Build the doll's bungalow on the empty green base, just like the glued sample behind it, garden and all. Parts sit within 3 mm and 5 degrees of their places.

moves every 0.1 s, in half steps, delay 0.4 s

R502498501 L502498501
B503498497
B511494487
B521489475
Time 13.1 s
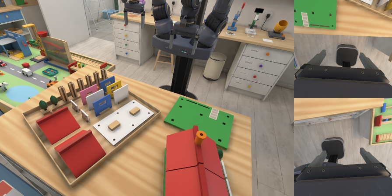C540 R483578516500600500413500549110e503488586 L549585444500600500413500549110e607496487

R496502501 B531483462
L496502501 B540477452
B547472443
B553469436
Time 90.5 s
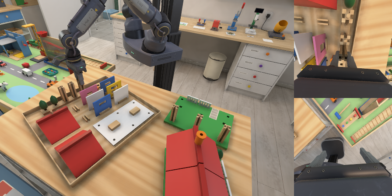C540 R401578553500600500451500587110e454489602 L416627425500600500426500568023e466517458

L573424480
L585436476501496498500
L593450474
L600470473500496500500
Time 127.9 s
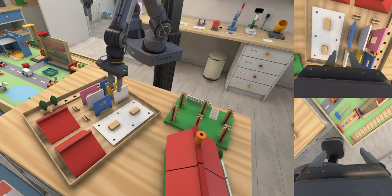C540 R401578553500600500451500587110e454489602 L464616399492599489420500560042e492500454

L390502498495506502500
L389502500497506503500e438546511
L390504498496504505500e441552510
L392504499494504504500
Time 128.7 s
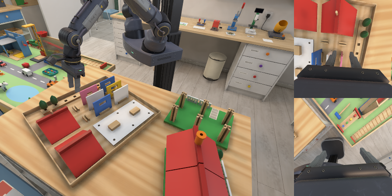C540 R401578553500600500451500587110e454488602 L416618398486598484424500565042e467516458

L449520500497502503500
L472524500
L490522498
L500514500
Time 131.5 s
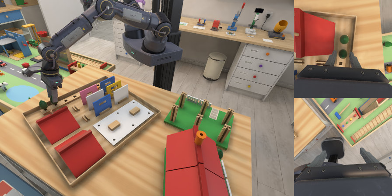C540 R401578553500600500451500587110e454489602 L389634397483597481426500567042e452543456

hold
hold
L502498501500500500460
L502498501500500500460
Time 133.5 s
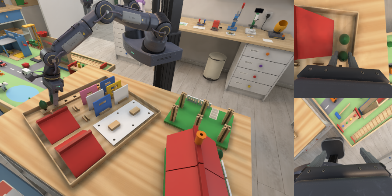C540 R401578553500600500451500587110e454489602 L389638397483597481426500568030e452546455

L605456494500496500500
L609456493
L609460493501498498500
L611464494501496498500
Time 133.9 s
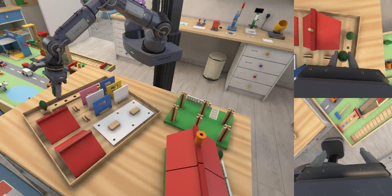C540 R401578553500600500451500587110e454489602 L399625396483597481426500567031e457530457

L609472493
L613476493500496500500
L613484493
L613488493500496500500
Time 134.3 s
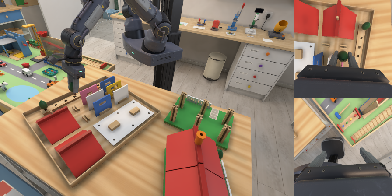C540 R401578553500600500451500587110e454489602 L422616395483597480425500566030e470513457

L613492493
L615492495501496498500
L615494493
L615494493500496500500
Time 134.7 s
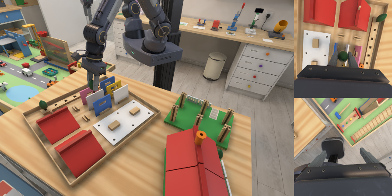C540 R401578553500600500451500587110e454489602 L446611394483596480423500564030e486503456

L615494493500496500500
L617494494e559488500
L613494494500498500500
L613494494500496500500
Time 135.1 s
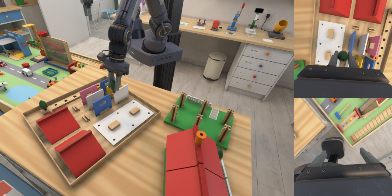C540 R401578553500600500451500587110e454489602 L470610392484597480421500562030e501497454

L615494493501496498500
L615494493501496498500
L613494494500496500500
L611494494500496500500
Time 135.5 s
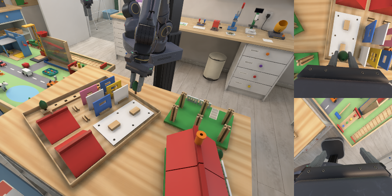C540 R401578553500600500451500587110e454489602 L494609390484597479420500560030e515494454

L615492493
L617492494500496500500
L615494493
L613496494500498500500
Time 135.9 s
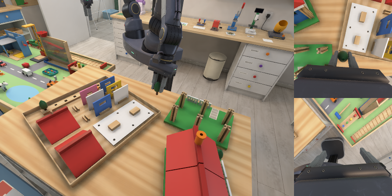C540 R401578553500600500451500587110e454489602 L519608389485597479418500558030e525494454

L615494495499496497500
L613494494
L613496494500496500500
L615502493500496500500
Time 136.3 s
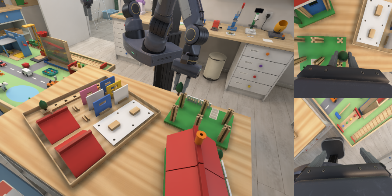C540 R401578553500600500451500587110e454489602 L543607387485597479417499556030e530495451

L608518495
L608534495498496499500
L604546495e548568445
L598550495500498500500
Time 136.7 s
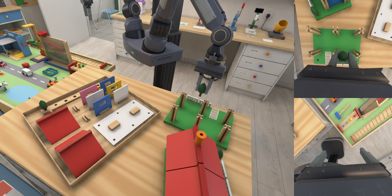C540 R401578553500600500451500587110e454489602 L568606386486597479416500554030e535501444

L589554496501498498500
L575560498498496499500
L549560499
L525556501
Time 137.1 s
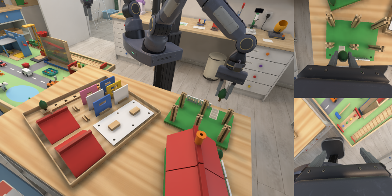C540 R401578553500600500451500587110e454488602 L591613384486597478415500552030e544513433

L508542501501500498500
L502530501
L499514502
hold
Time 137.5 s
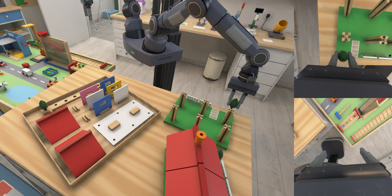C540 R401578553500600500451500587110e454488602 L607626384486597478414500550030e555528427

hold
hold
hold
hold
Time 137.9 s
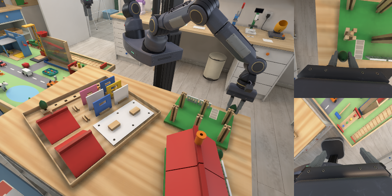C540 R401578553500600500451500587110e454488602 L608633383487597478414500550030e557533425

hold
L497498503
hold
hold
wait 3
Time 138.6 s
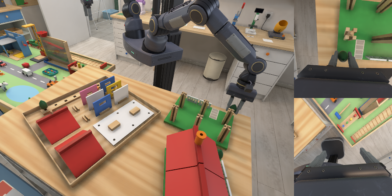C540 R401578553500600500451500587110e454488602 L608633384487597478414500550030e557532425

hold
L501500503
L501504503498498499500
L499508502
L499508502
L500506500
L500506500
L499510502
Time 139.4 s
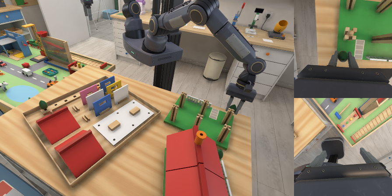C540 R401578553500600500451500587110e454488602 L608634384488597478413500550030e557532425

L499514502
L499514502
L499508502
L499504502
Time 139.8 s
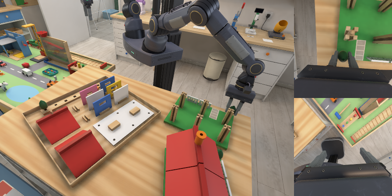C540 R401578553500600500451500587110e454488602 L608636383488597477413501550030e558533425

hold
hold
L499500502499500502512
hold
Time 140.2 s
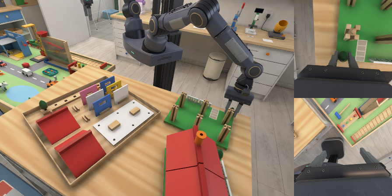C540 R401578553500600500451500587110e454488602 L608638383488597477413501550030e558535424

hold
hold
hold
hold
hold
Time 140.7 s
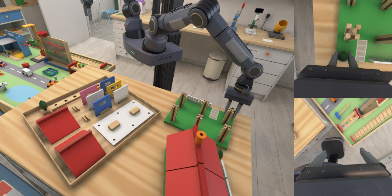C540 R401578553500600500451500587110e454488602 L608639383487596477413500550030e559535424

hold
L501478503
L501456503
L497432503
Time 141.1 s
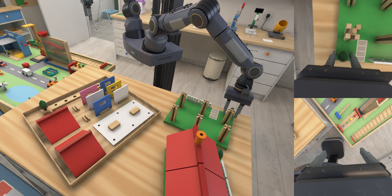C540 R401578553500600500451500587110e454488602 L608639383487596477413500550042e559536424

L487422502500502500500
L461420501500504500500e460442517
R499500502 L435428504497506501500e447436521
L409442503497510501500e443432528
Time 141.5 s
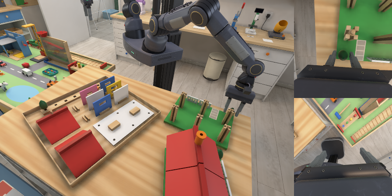C540 R401578553500600500451500587110e454488602 L608634383487596477413500550042e558533425

L401458504497510501500
L392474503497510503500
L390484504497510503500
L390492504499510504500
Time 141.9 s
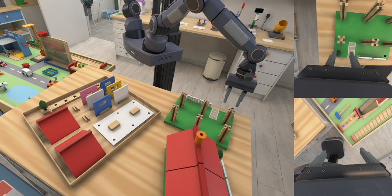C540 R401578553500600500451500587110e454488602 L600619384486596477414501552042e550520429

L388496504499512504500
L388498504497512503500
L388500504497510503500
L390500504497510503500
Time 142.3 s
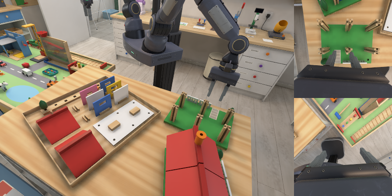C540 R401578553500600500451500587110e454488602 L578612384483595475418501558042e540508437

L390500504499510504500
L388500504499510504500
L388500504497512503500
L392500505497512501500
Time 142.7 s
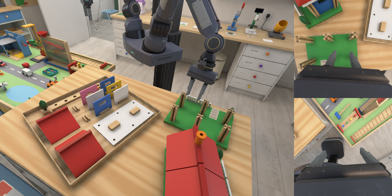C540 R401578553500600500451500587110e454488602 L553612384480595475423500564042e534501444

L390500504497510503500
L388502504499510504500
L390504504499510504500
L390502504499510504500e460504494
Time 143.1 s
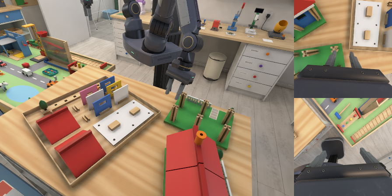C540 R401578553500600500451500587110e454488602 L529613385476594475429500570042e530498448

L390502504499512504500e456506492
L390502504497512503500e456508492
L390502504496510505500e454510492
L392502505498510506500e451512493
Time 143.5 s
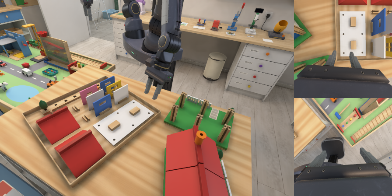C540 R401578553500600500451500587110e454488602 L505613385472593476434500575042e524497448

L390502504499510504500
L390502504499510504500
L390502504497510503500
L390502504497510503500
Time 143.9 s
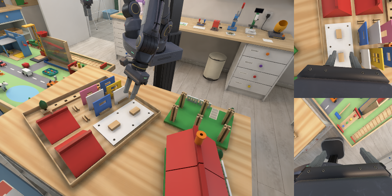C540 R401578553500600500451500587110e454488602 L481614386468592477440500580042e514499446

L387502506499512504500
L388502504498512506500
L392502503496510505500
L390502504497510503500
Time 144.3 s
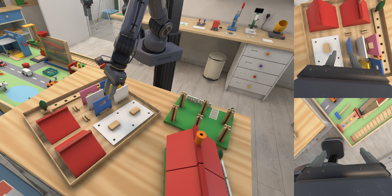C540 R401578553500600500451500587110e454489602 L458615386464591478447499585042e502503445

L390502504499510504500
L390502504499510504500
L390502504498512506500e435548510
L390502504496512505500e435554510
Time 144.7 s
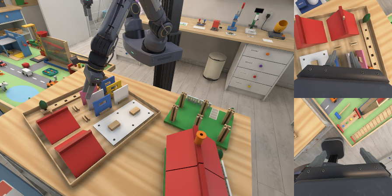C540 R401578553500600500451500587110e454489602 L433616387460590480454499589042e489509445

L394502504497510503500
L396502505499508504500
L405502504499508504500
L427510503499508504500
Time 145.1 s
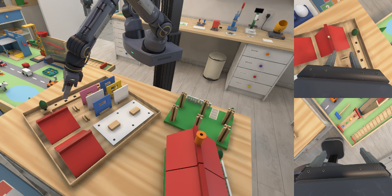C540 R401578553500600500451500587110e454488602 L409617387457588482461499592042e474518446

L451520501497506503500
L472524500
L489522500
L500512500
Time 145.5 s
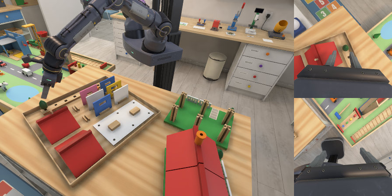C540 R401578553500600500451500587110e454488602 L387618388454587484467500595042e463531448

hold
hold
hold
hold
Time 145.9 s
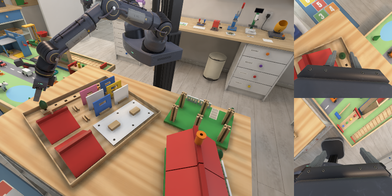C540 R401578553500600500451500587110e454488602 L379623388453587485470501595042e459540447

hold
hold
L504498499
hold
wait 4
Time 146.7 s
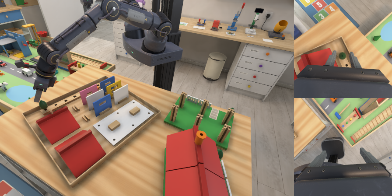C540 R401578553500600500451500587110e454488602 L379624388452587485470501595042e459540447

hold
L502512501
L502526501
L501538503502500501500
L501542503
L504544501
L502538501
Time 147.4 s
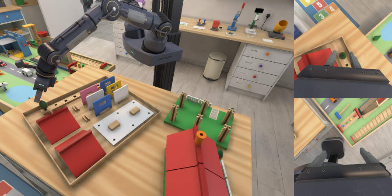C540 R401578553500600500451500587110e454488602 L380625388452587484470501595042e459541446

L501528503
L502518501
hold
L502502501
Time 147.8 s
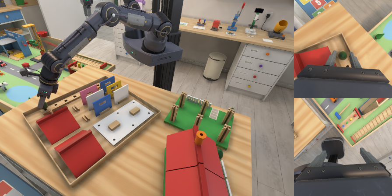C540 R401578553500600500451500587110e454488602 L380634388452587485470500595042e458546445

hold
hold
L502498501500502500460
L502498501500502500460
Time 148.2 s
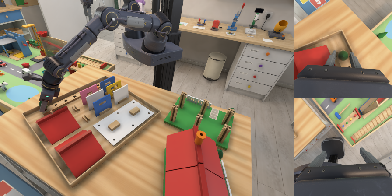C540 R401578553500600500451500587110e454488602 L380639388452587485470500595042e458550444

L501498503500500500460
hold
L502498501500500500462
hold
L502498501
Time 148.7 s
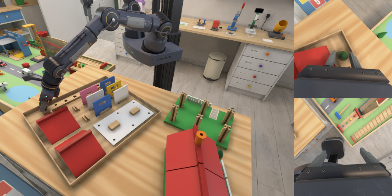C540 R401578553500600500451500587110e454488602 L380639388452587486471500596042e458550444

hold
hold
hold
hold
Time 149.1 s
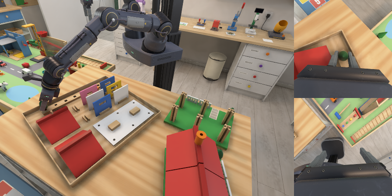C540 R401578553500600500451500587110e454488602 L380639388452587486471500596030e458550444

L504478501
L506458502
L524442505
L550438508500498500500
L577446511500496500500
L594458515500496500500e554410505
L607462516500496500500e563414504
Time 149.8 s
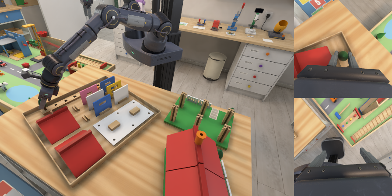C540 R401578553500600500451500587110e454488602 L380635388452587486471500596030e458547444

L605464517
L605464517501496498500
L605466515501496498500
L607468516500496500500
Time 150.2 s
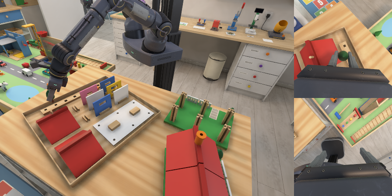C540 R401578553500600500451500587110e454489602 L395624390452586484468500595030e468527445

L609470517500496500500
L607478516
L609486517501496498500
L609494517
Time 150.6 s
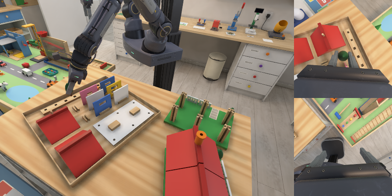C540 R401578553500600500451500587110e454489602 L417616394453587483466500594030e484511446

L611496517500496500500
L612498515500496500500
L613500518500496500500
L608502518502496501500e562484516
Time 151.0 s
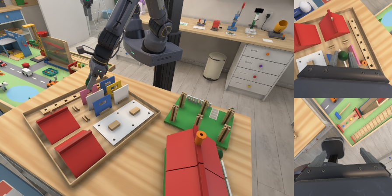C540 R401578553500600500451500587110e454489602 L440611397453587481463500593030e502502446

L611504517501496498500
L607504516501496498500
L609506517500496500500
L611506517500496500500
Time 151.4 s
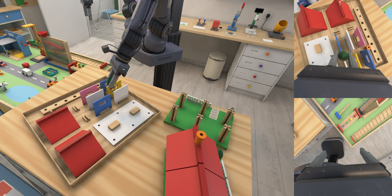C540 R401578553500600500451500587110e454489602 L463611401454586480461500592030e520497448

L609506517500496500500
L611506517500496500500
L612506520
L611504517501496498500
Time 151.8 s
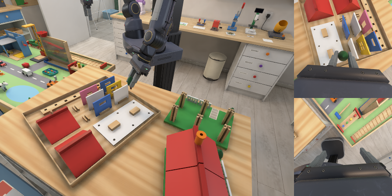C540 R401578553500600500451500587110e454488602 L487612404455587479458500591030e531494453

L611504517501496498500
L608506518500496500500
L613506518500496500500
L609506517500496500500
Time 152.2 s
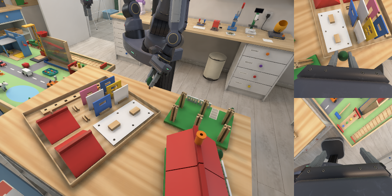C540 R401578553500600500451500587110e454488602 L510613408455586478455500589030e536493457

L605512517501496498500
L584536514
L560558509
L536566507500498500500
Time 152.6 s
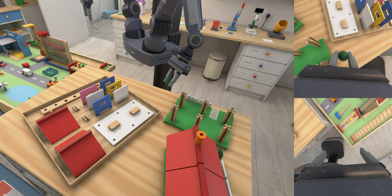C540 R401578553500600500451500587110e454488602 L534615412456587476452500588030e539494455

L516558504
L504544501
L501530503
L499514502
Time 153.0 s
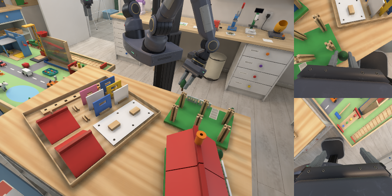C540 R401578553500600500451500587110e454488602 L552622414457587476451500587030e545502446

hold
hold
hold
hold
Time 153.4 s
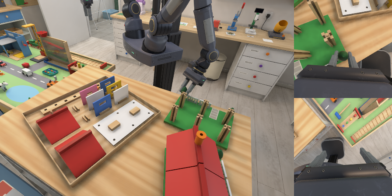C540 R401578553500600500451500587110e454488602 L554632415457587476450500587030e550510439

hold
L499498502
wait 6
L501500503
L503504503499500502500
L503506503
L501508503
L499508502
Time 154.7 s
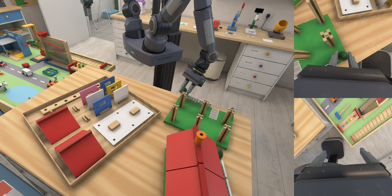C540 R401578553500600500451500587110e454488602 L554633415457587475450500587030e550510438

L499508502
L499510502
L499514502
L501514503
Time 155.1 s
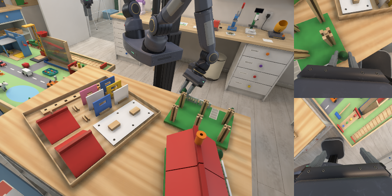C540 R401578553500600500451500587110e454488602 L554634415456586475450500587030e551511437

L502510501
hold
hold
L501500503498500499512
